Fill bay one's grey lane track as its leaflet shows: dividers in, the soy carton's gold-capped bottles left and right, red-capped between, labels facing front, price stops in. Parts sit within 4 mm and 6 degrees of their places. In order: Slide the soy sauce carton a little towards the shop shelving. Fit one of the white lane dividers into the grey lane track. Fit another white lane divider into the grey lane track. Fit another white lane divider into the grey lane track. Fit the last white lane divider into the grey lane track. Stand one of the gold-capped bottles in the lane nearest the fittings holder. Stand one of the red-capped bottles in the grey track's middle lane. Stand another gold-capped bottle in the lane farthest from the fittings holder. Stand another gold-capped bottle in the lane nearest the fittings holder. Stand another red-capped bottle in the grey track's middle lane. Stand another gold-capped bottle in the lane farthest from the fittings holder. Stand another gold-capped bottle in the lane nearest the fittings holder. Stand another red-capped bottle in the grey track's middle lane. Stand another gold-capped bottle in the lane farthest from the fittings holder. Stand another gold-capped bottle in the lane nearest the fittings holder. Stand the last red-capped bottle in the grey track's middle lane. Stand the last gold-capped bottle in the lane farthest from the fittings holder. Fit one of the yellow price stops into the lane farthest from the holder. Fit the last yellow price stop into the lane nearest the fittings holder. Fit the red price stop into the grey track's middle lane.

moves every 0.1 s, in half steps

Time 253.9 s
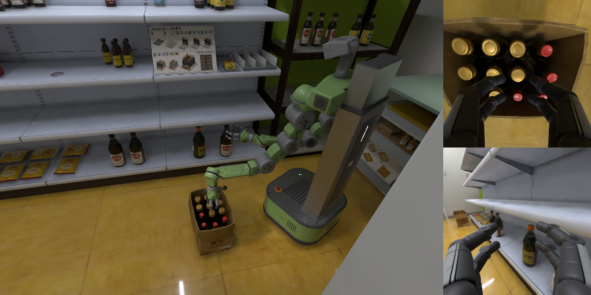C536 R519727610410500544544500590064t518460647i518540647m482540646r482460646e652719583 L493784491500600500529500404038t519527646i518473647m482473647r482527647e568714511

L501500502
hold
L500500500
L502508499500504500500
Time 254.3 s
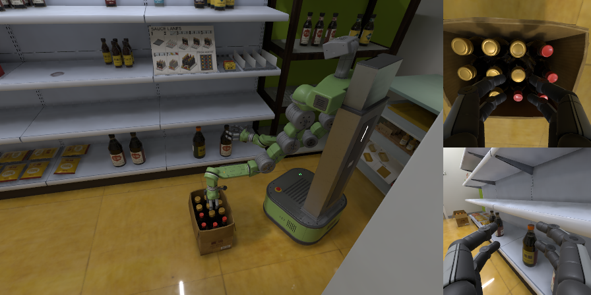C536 R519727610410500544544500590064t518460647i518540647m482540646r482460646e652719583 L493785491500600500529500404038t519527646i518473647m482473647r482527647e567713511

L502522499500508500500
L502540499500512500500
L502550499500514500500
L502548499498514501500
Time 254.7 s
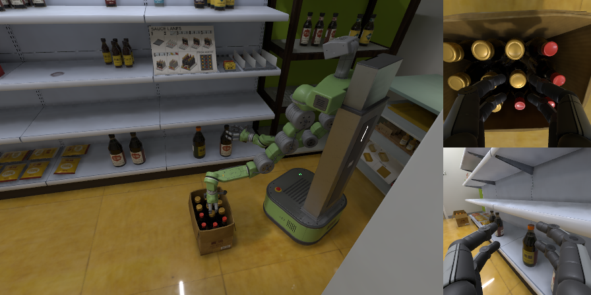C536 R519727610410500544544500590064t518460647i518540647m482540646r482460646e652719583 L493792491501600500521500402038t519527646i518473647m482473647r482527647e566714510

L502542499498510501500
L503536500
L500532500
L500526500
